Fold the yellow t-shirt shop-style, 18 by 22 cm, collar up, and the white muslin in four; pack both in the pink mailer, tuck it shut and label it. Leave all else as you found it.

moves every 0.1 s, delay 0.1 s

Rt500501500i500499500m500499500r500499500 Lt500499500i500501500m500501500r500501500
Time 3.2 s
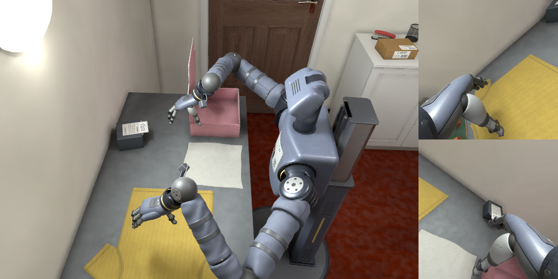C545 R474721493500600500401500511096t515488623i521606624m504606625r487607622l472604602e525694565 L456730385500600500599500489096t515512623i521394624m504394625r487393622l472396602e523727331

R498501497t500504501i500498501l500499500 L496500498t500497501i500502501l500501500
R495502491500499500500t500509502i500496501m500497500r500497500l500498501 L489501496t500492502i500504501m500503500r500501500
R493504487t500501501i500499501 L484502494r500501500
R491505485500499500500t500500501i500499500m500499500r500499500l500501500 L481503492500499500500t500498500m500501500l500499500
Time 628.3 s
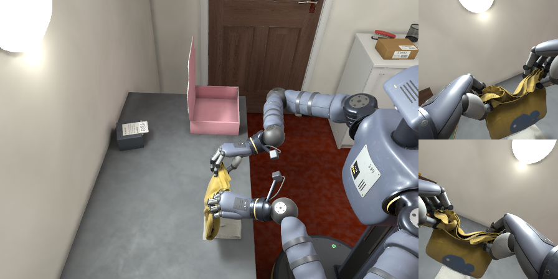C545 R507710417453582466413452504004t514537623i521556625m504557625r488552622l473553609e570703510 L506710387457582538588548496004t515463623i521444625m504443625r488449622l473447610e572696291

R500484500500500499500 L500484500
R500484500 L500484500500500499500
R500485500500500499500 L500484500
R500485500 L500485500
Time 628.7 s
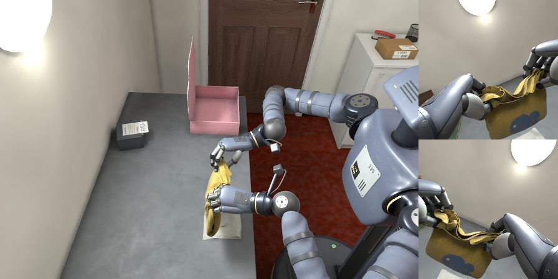C545 R507704417455582466412453504004t514537623i521556625m504557625r488552622l473553609e568700509 L506704387458582538588547496004t515463623i521444625m504443625r488449622l473447610e571692291

R500485500 L500485501
R500486500 L500486500
R500487500 L501487500e498489500
R500492500e498492500 L501492500
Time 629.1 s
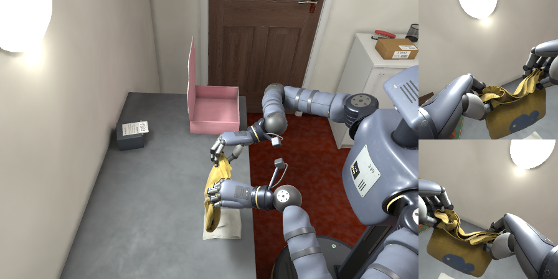C545 R507697417455582466412453504004t514537623i521556625m504557625r488552622l473553609e566697508 L506697387458582538588547496004t515463623i521444625m504443625r488449622l473447610e570689292

hold
hold
hold
hold
R501499500 L500500500
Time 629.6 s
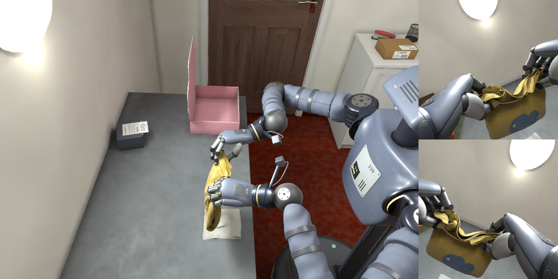C545 R507696417455582466412453504004t514537623i521556625m504557625r488552622l473553609e566695509 L506696387458582538588547496004t515463623i521444625m504443625r488449622l473447610e570687292

hold
hold
B500500496
B500500489
B500500482
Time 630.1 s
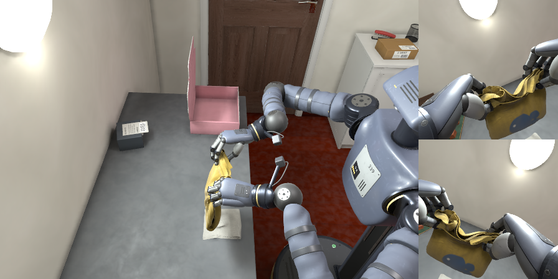C545 R508696417455582466412453504004t514537623i521556625m504557625r488552622l473553609e566695509 L506696388458582538588547496004t515463623i521444625m504443625r488449622l473447610e569687292

B500500476
R500500502 B500500469
L500500501 B500500463
B500500458
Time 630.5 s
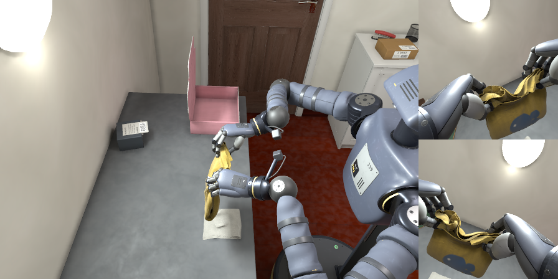C545 R509696427452582469412453510004t514537623i521556625m504557625r488552622l473553609e574695514 L505696398461582541588547489004t515463623i521444625m504443624r488449622l473447610e562687298

B500500453
B500500447
L501499501 B500500442
R501500501 B500500437
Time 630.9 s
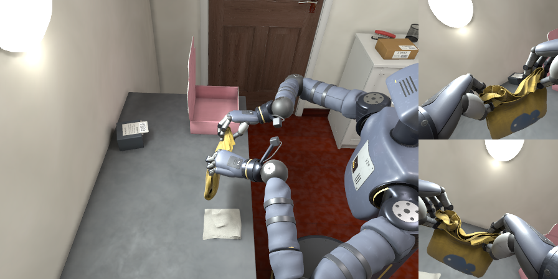C545 R514696447449582476415453523004t514537623i521556625m504557625r487552622l473553609e590695524 L506696418467582546585547477004t516463623i521444625m504443624r488449622l473447610e547687311

B500500433
R501499501500501500500 L500500501499500500500 B500500429
B500500426
Lt501484494 B500500423
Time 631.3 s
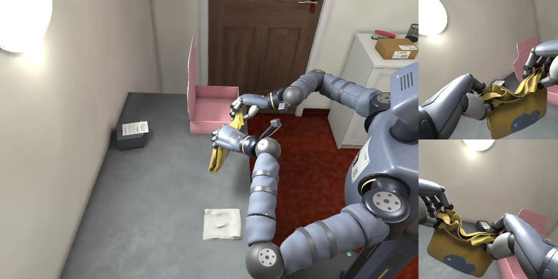C545 R526696474445582487421453540004t514537623i521556625m504557625r487552622l473553609e616695533 L512696447477583551579547460004t516463623i521444625m504443624r488449622l473447610e530687334

B500500421
B500500419
Lm500504499 B500500417
B500500416
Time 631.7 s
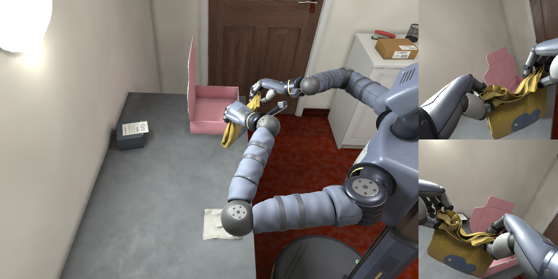C545 R546696501443582501433453558004t513537623i521556625m504557625r487552622l473553609e648695537 L526696478490583555567547442004t516463623i521444625m504443624r488449622l473447610e517687364

B500500416
Li499511496 B500500416
L501499499 B500500417
B500500418
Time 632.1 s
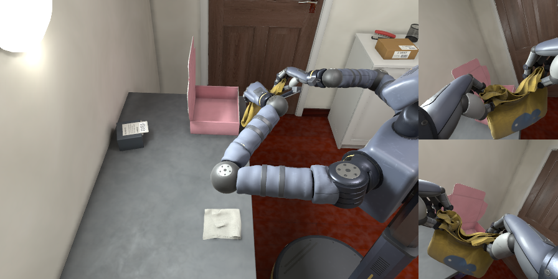C545 R574696524446582515450453573004t513537623i521556625m504557625r487552622l473553609e682695532 L549696507504583556550547427004t516463623i521444625m504444625r488449622l473447610e512687399

Lr500501500 B500500420
B500500422
B500500425
B500500428
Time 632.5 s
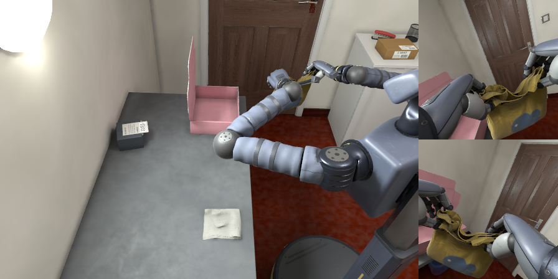C545 R606696538451582528469453583004t513537623i521556625m504557625r487552622l473553609e712695520 L578696527518583553531547417004t516463624i521444625m504444625r488450622l473447610e515687432

B500500431
B500500436
B500500440
R499500499 B500500445
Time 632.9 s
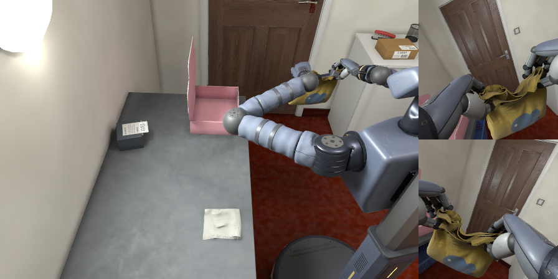C545 R635696543458582538488453588004t512537623i521555625m504557625r487552622l473553609e736695503 L606696539529583548512547412004t516463624i521445625m504444625r488450622l473447610e524687459

L499500500 B500500450
B500500457
L498500499 B500500462
B500500468
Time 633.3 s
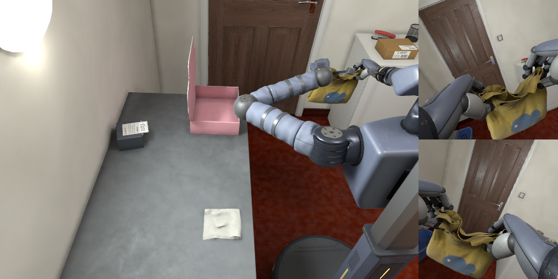C545 R657696544464582544501453588004t512537623i521555625m504557625r487552622l473553609e750695489 L627696544536583543499547412004t517463624i521445625m504444625r488450622l473447610e534687478

B500500474
R499500500 B500500480
B500500487
R499500500 L499499500 B500500494
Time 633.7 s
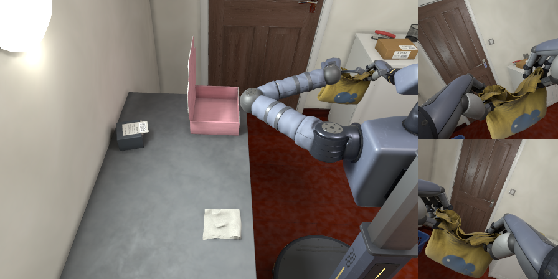C545 R669696542468582547509453588004t512537623i521555625m504557625r487552622l473553609e757695480 L639696545539583540491547412004t517463624i521445625m504444625r488450622l473447610e540687487

R499499500 B502500499
B507500500
B514500500
R500501502 B522500500
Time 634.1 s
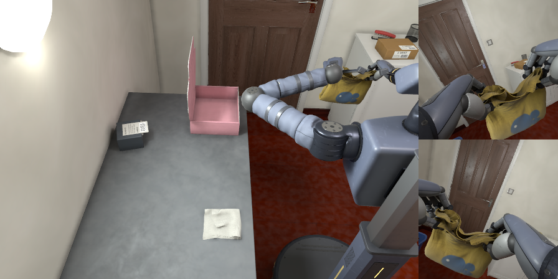C545 R670696543469582547510453588004t512537623i521555625m504557625r487552622l473553609e757695480 L640696546540583540490547412004t517463624i521445625m504444625r488450622l473447610e541687489

B529500501
B536500501
B542500500
R500500501500499500500 B548500500
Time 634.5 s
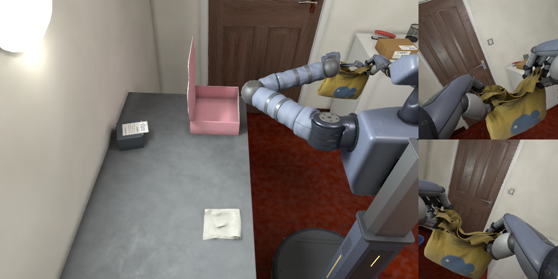C545 R670696555469582547510453588004t512537623i521555625m504557625r487552622l473553609e758695492 L641696558540583540490547412004t517463624i521445625m504444625r488450622l473447610e542687501

B553500500
B557500501
R500501501 L500501501 B561500501
B565500501
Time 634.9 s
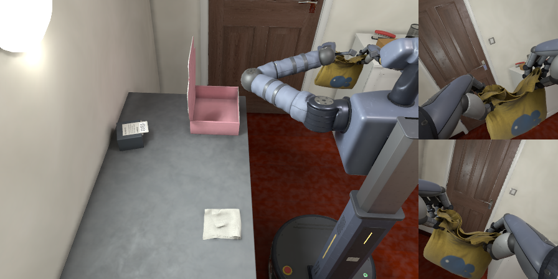C545 R672696578468582547509453588004t512537623i521555625m504557625r487552622l473553609e759695515 L642696581540583540490547412004t517463624i521445625m504444625r488450622l473447610e543687524

B568500500
B570500500
B571500500
B571500500
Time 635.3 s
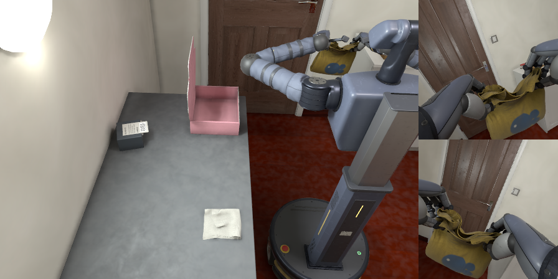C545 R673696608468582547509453588004t512537623i521555625m504557625r487552622l473553609e761695545 L643696611540583540490547412004t517463624i521445625m504444625r488450622l473447610e544687553

B571500501
B570500501
B568500501
B565500500
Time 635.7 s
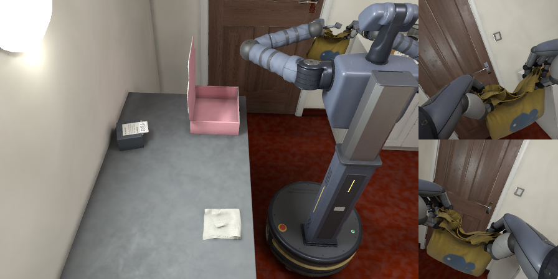C545 R674696639468582547509453588004t512537623i521555625m504557625r487552622l473553609e762695576 L645696642539583540491547412004t517463624i521445625m504444625r488450622l473447610e546687584

B562500500
B559500500
B554500500
B549500500
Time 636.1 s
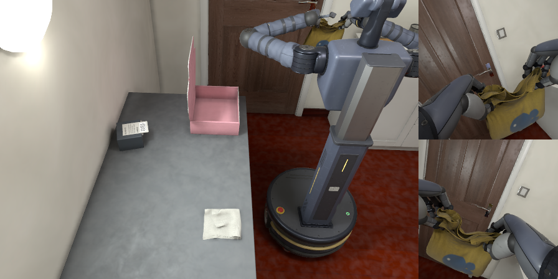C545 R676696667468582547509453588004t512537623i521555625m504557625r487552622l473553609e764695604 L646696670539583540491547412004t517463624i521445625m504444625r488450622l473447610e547687612

B543500501
B537500501
B530500500
B524500500
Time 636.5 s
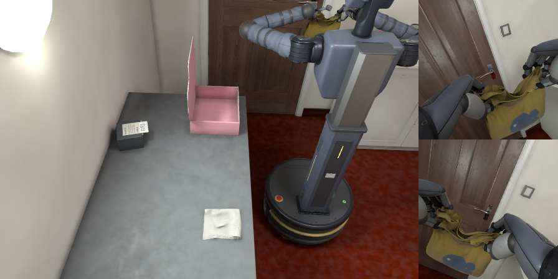C545 R677696687468582547508453588004t512537623i521555625m504557625r487552622l473553609e765695623 L647696690539583540491546412004t517463624i521445625m504444625r488450622l473447610e548687631

B517500500
B509500500
B503500501
B500500505
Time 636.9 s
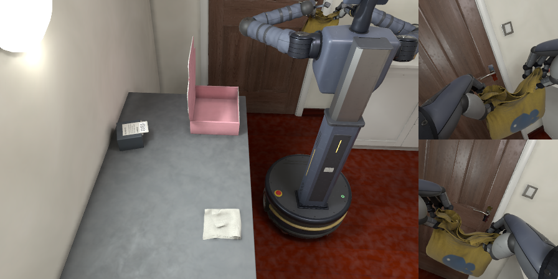C545 R677696695468583547508453588004t512537623i521555625m504557625r487552622l473553609e765695631 L647696698539583539491546412004t517463624i521445625m504444625r488450622l473447610e548687639

B500500511
B500500518
B500500525
B500500532
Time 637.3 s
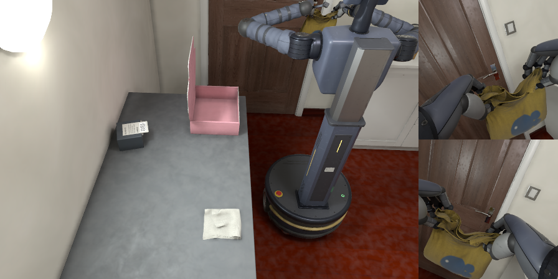C545 R673696695467582546506453588004t512537623i521555625m504557625r487552622l473553609e763695635 L643696697538583541493547412004t517463624i521445625m504444625r488450622l473447610e546687636

R499499499 L498499499 B500500538
B500500543
R499500500 B500500549
R499500500 B500500554
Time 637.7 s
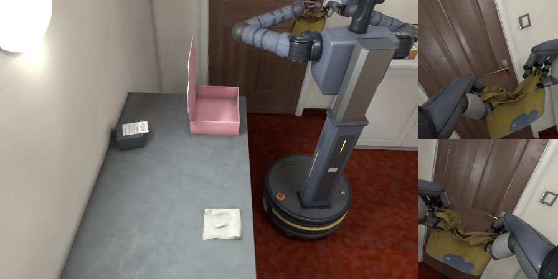C545 R657696696462582542496453588004t512537623i521555625m504557625r487552622l473553609e753695646 L627696695533583545503547412004t517463624i521445625m504444625r488450622l473447610e537687623

B500500559
B500500564
R499499499 L499500499m500504498 B500500568
B500500572
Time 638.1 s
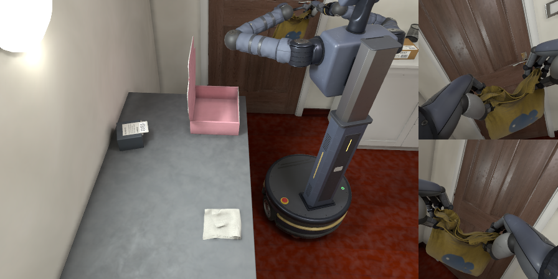C545 R632696694455582534480453586004t513537623i521555625m504557625r488552622l473553609e735695662 L602696687525583550519547414004t516463623i521445625m504444625r488450622l473447610e527687601

B500500575
B500500578
B500500580
B500500582
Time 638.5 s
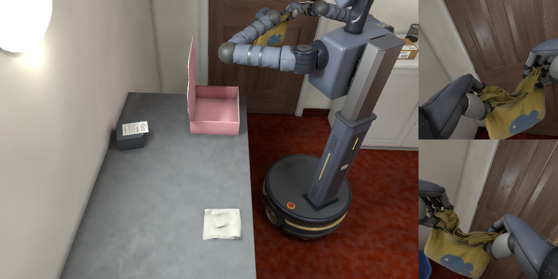C545 R600696685448582523461453579004t513537623i521555625m504557625r488551622l473553609e708695678 L573696672513583554538547420004t516463623i521445625m504444625r488450622l473447610e520687570

B500500583
B500500583
B500500584
B500500584
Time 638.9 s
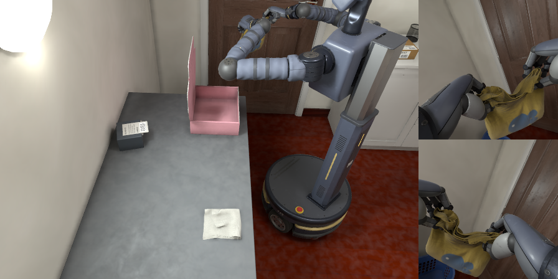C545 R570696667444582510442453567004t514537623i521555625m504557625r488551622l473553609e676695687 L547696647499583556557547432004t515463623i521445625m504443625r488450622l473447610e521687536

B500500583
B500500581
B500500579
B500500576
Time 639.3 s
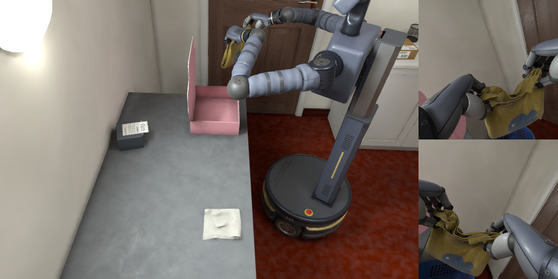C545 R544696642444582495427453550004t514537623i521555625m504557625r488551622l473553609e642695688 L527696617485583554572547449004t515463623i521445625m504443625r488450622l473447610e530687502

Rr500499500 B500500573
B500500570
B500500566
B500500561
